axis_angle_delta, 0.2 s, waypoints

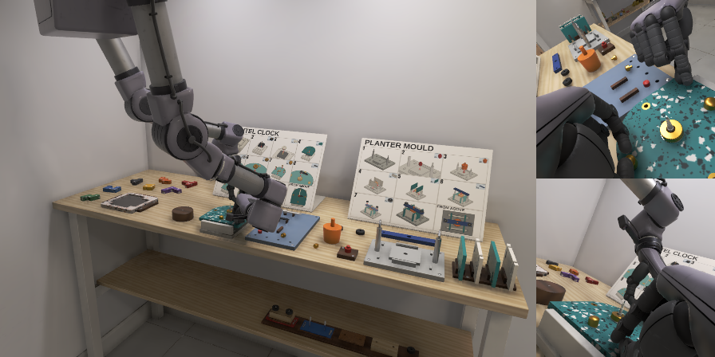R 358 5 57, 0 65 -76, 43 69 59, 0, tips 9 43 120, 21 49 125, 5 44 68, -12 41 61, -27 38 55. L 437 109 54, -19 -3 -98, -39 92 4, 0, tips 15 -36 108, 22 -55 109, 5 -44 68, -11 -40 61, -27 -38 55. Base. Camera -205 -932 511, 57 77 -28, 81 -59 2

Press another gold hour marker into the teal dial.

right position: 0.0 0.1 0.1; thumb: 0.1 0.2 -0.1; index: 0.0 -0.1 0.0; middle: 0.0 0.0 0.0; ring: 0.0 0.0 0.0; little: 0.0 0.0 0.0
left position: 0.1 0.0 0.9; gripper: 1.4; thumb: 0.0 1.0 0.2; index: 0.1 -1.1 0.0; middle: 0.0 0.0 0.6; ring: 0.0 0.0 0.4; little: 0.0 0.0 0.4
base: 0.0 0.0 0.0
